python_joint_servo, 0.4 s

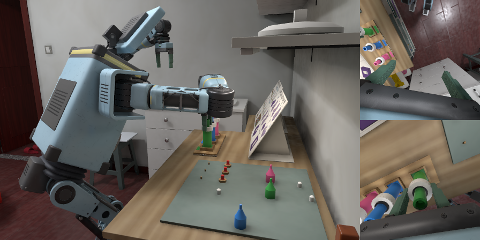R joints 112 52 -79 114 87 -97 -53, 473 -241 125, 0 -1 -100, -91 -41 0, 51. L joints 146 24 -76 84 113 -115 68, 484 119 403, 0 0 -100, 0 100 0, 110. Torso joints 356. Base. Camera -384 -1179 476, 58 78 -24, 80 -60 -3
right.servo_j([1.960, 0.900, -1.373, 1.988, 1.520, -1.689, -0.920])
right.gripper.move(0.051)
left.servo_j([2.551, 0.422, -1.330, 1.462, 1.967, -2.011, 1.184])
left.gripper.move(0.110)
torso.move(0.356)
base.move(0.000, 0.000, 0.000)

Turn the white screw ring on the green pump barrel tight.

right.servo_j([1.962, 0.902, -1.373, 1.989, 1.520, -1.680, -0.076])
right.gripper.move(0.041)
left.servo_j([2.553, 0.421, -1.329, 1.459, 1.967, -2.013, 1.183])
torso.move(0.355)
